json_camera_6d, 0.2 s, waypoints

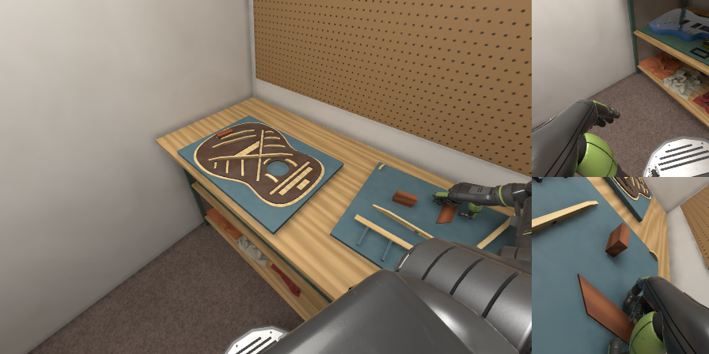R 619 112 675, 13 60 79, -71 -51 50, 29, tips 16 16 107, 16 77 108, 6 44 74, -10 40 66, -22 39 59. L -254 515 419, 37 57 74, 59 47 -66, 96, tips 15 12 123, 21 -106 124, 4 -106 125, -13 -107 122, -28 -104 102. Base. Head -29 46. Camera 1433, 0 -70 -72
{"right": {"position": [0.619, 0.112, 0.675], "rotation": [-0.697, 0.621, -0.360, -0.706, -0.506, 0.496], "gripper": 0.029, "thumb": [0.016, 0.016, 0.107], "index": [0.016, 0.077, 0.108], "middle": [0.006, 0.044, 0.074], "ring": [-0.010, 0.040, 0.066], "little": [-0.022, 0.039, 0.059]}, "left": {"position": [-0.254, 0.515, 0.419], "rotation": [0.721, -0.675, 0.155, 0.585, 0.473, -0.659], "gripper": 0.096, "thumb": [0.015, 0.012, 0.123], "index": [0.021, -0.106, 0.124], "middle": [0.004, -0.106, 0.125], "ring": [-0.013, -0.107, 0.122], "little": [-0.028, -0.104, 0.102]}, "base": [0.000, 0.000, 0.000], "head": [-0.500, 0.798]}

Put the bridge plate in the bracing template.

{"right": {"position": [0.619, 0.114, 0.676], "rotation": [-0.696, 0.622, -0.359, -0.706, -0.505, 0.496], "gripper": 0.029, "thumb": [0.016, 0.016, 0.107], "index": [0.016, 0.077, 0.108], "middle": [0.006, 0.044, 0.075], "ring": [-0.010, 0.040, 0.066], "little": [-0.021, 0.039, 0.059]}, "left": {"position": [-0.254, 0.515, 0.419], "rotation": [0.720, -0.676, 0.154, 0.585, 0.473, -0.659], "gripper": 0.096, "thumb": [0.015, 0.012, 0.123], "index": [0.021, -0.106, 0.124], "middle": [0.004, -0.106, 0.125], "ring": [-0.013, -0.107, 0.122], "little": [-0.028, -0.104, 0.102]}, "base": [0.000, 0.000, 0.000], "head": [-0.498, 0.797]}
